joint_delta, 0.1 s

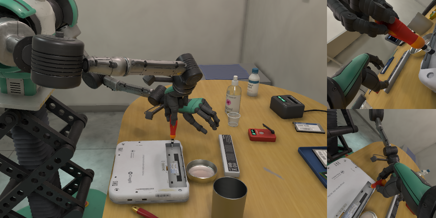R joints 98 52 -104 89 128 -65 -77, 489 -169 133, -1 -1 -100, -19 98 0, 14, tips 16 31 124, 24 58 125, 7 63 125, -10 43 56, -22 42 51. L joints 32 2 -42 75 -6 -12 8, 618 -116 69, 68 -27 -69, -45 59 -67, 44, tips 15 -17 124, 23 -76 125, 6 -76 125, -10 -40 66, -22 -39 59. Torso joints 239. Camera 439 -1012 574, 2 90 -43, 100 -3 0

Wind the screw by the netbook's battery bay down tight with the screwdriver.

R481400520371523314263487t500526489i498492497m499483492r500500500l500500500 L500501500502501499500501t500500500i500500500l500500500
